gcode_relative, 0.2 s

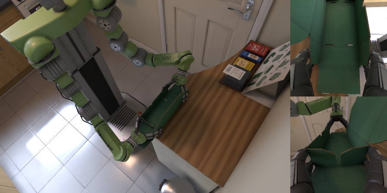R 498 -35 832, 0 99 -17, 100 -1 0, 126, tips 18 -77 144, 18 75 146, -18 73 145, -18 -74 146. L 495 211 832, 6 -57 -82, -100 -1 -7, 126, tips 18 79 144, 18 -77 145, -18 -75 146, -18 75 146. Base. Camera 903 -319 1962, -42 31 -85, 76 64 -14

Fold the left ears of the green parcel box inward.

T1 G91 G1 X0.0 Y0.0 Z0.0 A0.0 B0.0 C0.0 S120.8
T2 G91 G1 X-0.4 Y1.6 Z2.9
T2 M100 (thumb) 0.0 1.0 -0.2
T2 M100 (index) 0.0 -8.5 -2.6
T2 M100 (middle) 0.0 7.1 -0.3
T2 M100 (ring) 0.0 -6.0 -0.3
